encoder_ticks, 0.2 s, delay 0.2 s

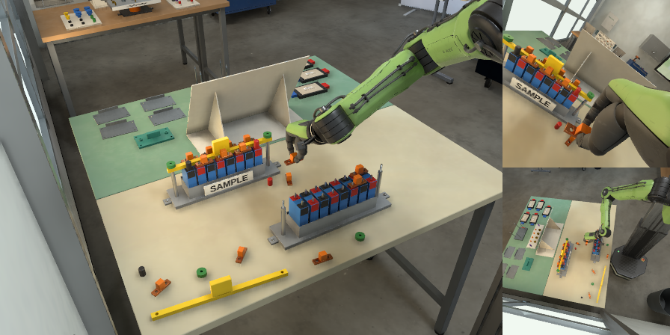R joints -32 57 113 -86 109, 294 -524 185, 3 -22 -98, 18 -96 22, 2, tips 15 34 124, 16 59 125, 7 44 63, -10 42 56. Torso joints 906. Base. Camera 628 390 879, -18 -78 -60, -97 26 -4
1687,2701,3337,1069,3290,2,15,34,124,16,59,125,7,44,63,-10,42,56,906,0,0,2048

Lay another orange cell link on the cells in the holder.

1418,2827,3481,1083,3561,0,17,49,118,18,44,119,7,44,63,-10,41,56,906,0,0,2048
